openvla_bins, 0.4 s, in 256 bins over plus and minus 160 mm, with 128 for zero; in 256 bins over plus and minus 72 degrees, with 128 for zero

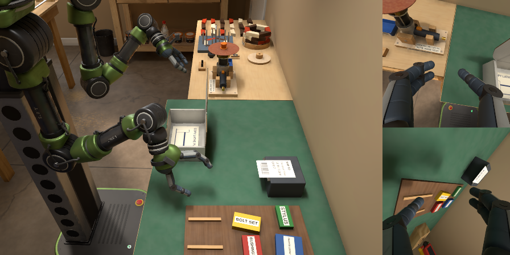R 17 154 916, 77 55 33, 57 -82 4, 88, tips 0 -53 145, 12 52 147, -12 52 147. L -34 -273 1338, 68 57 47, 3 61 -79, 45, tips 0 32 146, 12 -30 147, -12 -30 147. Base. Camera 813, -3 -77 -64

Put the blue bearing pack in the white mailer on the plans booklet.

151 139 117 190 176 148 178 128 128 128 128 128 128 128 128 128 128 128 128 128 128 128 91 128 128 128 128 128 128 128 128 128 128 128 128
